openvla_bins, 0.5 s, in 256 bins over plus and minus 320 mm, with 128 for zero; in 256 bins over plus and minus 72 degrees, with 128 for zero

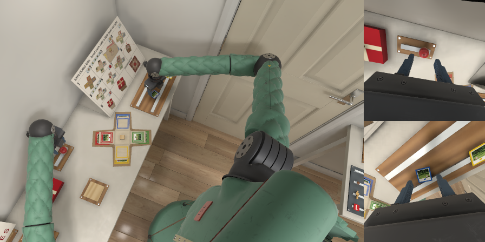R -147 -169 1377, -12 38 92, 65 -67 36, 60. L -563 116 1173, -12 38 92, 35 -85 40, 52. Base. Camera 2076, 12 -38 -92

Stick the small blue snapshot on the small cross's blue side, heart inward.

125 135 142 124 144 120 128 128 128 128 128 128 128 120 128 128 128
